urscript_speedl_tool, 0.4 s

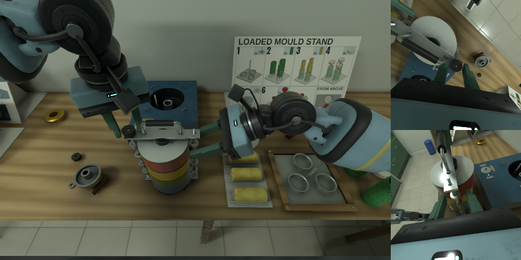R 3 346 246, -86 51 0, 0 0 100, 46. L -141 285 243, -2 100 0, -92 -2 -40, 34. Base. Head 0 50. Camera 1318, 0 77 64, 100 0 0

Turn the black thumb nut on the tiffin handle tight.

speedl(in_tool([-0.008, -0.002, -0.124, 0.00, -0.18, 0.01]), a=5) # right
rq_move(148) # right
speedl(in_tool([-0.004, 0.018, -0.083, 0.00, 0.00, 0.00]), a=5) # left
rq_move(177) # left
set_base([0.000, 0.000, 0.000])
set_head([0.00, 0.00])
